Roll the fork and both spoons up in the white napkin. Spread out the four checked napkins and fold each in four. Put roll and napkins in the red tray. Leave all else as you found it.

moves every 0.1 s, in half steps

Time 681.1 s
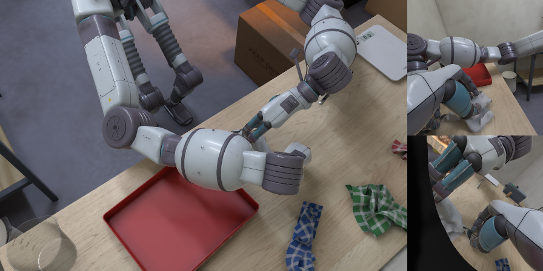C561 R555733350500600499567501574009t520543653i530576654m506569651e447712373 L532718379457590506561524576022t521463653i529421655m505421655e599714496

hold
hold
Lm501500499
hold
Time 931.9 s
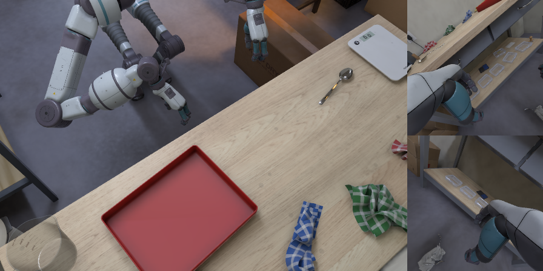C561 R467828462500600500574500433076t521510653i530606655m506606654e343809449 L544764496500600500464500593050t522477653i530407654m506407655e587761610

R484602525500504500500e456530542
R484602525500504500500e456530542
R484602523e460526540
R484600521498502498500e462524543
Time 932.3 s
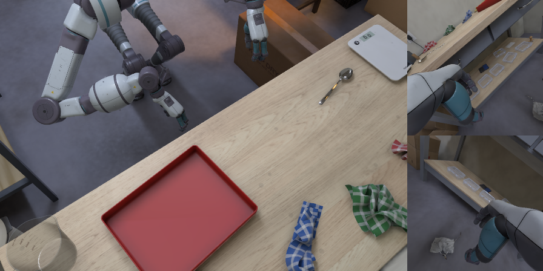C561 R463849467500600500572501431076t521510653i530606655m506606654e334815458 L544764496500600500464500593050t522477653i530407654m506407655e587761610

R484596521e466522541
R484592521500502500500e470520537
R486592519e475520536
R486596521e477520536
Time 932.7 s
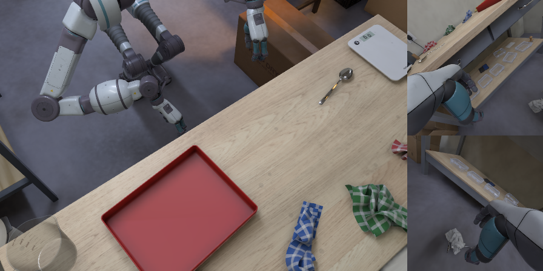C561 R460869471500600500572500430076t521510653i530606655m506606654e328820466 L544764496500600500464500593050t522477653i530407654m506407655e587761610

R484602521e477520536
R484606521e480522538
R486606521e484524539
R486604521e486524537
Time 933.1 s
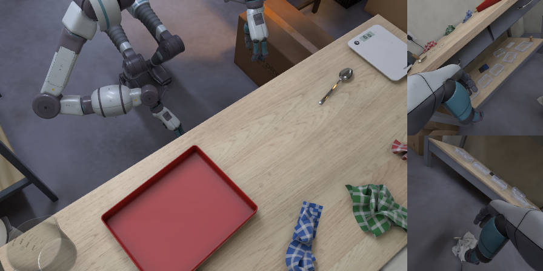C561 R457889475499600500572501430076t521510653i530606655m506606654e324824474 L544764496500600500464500593050t522477653i530407654m506407655e587761610

R486600519e491524535
R486594519e493522533
R488584517e495520530
R491574515e498518526
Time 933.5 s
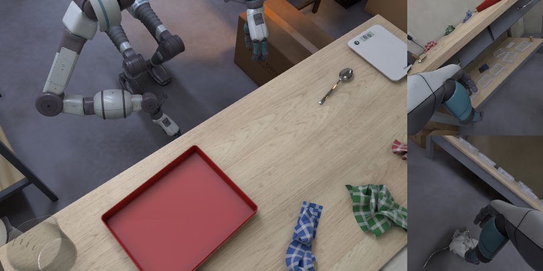C561 R454910479500600500572500430076t521510653i530606655m506606654e323829481 L544764496500600500464500593050t522477653i530407654m506407655e587761610

R491560513
R493544507
R496524504
hold
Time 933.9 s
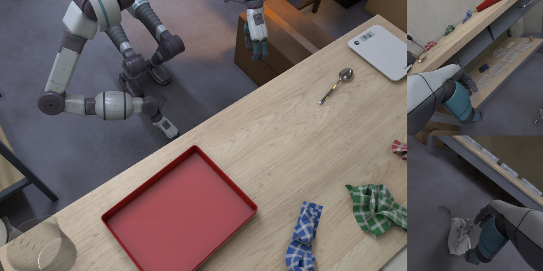C561 R453918481500600500572500430076t521510653i530606655m506606654e323832484 L544764496500600500464500593050t522477653i530407654m506407655e587761610

hold
hold
hold
hold
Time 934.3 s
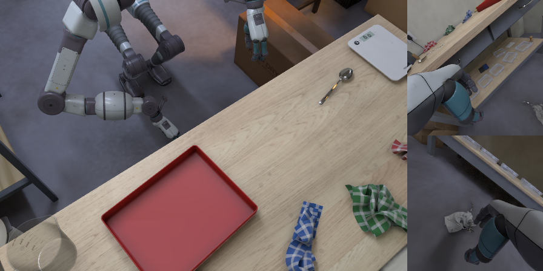C561 R453918481500600500572500430076t521510653i530606655m506606654e323832485 L544764496500600500464500593050t522477653i530407654m506407655e587761610

R502500498
hold
hold
hold
